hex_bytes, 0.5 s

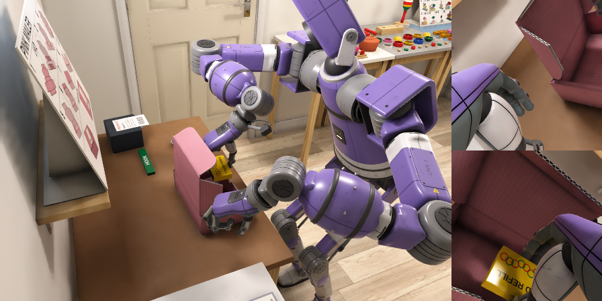R -11 629 784, -5 100 4, -96 -4 -29, 50, tips 15 9 124, 23 74 125, 6 74 125, -10 43 56. L 20 626 550, -4 100 2, 97 4 -23, 42, tips 15 -18 124, 23 -75 125, 6 -75 125, -10 -41 66. Base. Camera 1538, 1 59 81, 100 -2 0

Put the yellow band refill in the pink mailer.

AC3921B6D7B08A8658A30800800800800800800800800800800800800800800800800800800911800800800800800800800800800800800800800800800
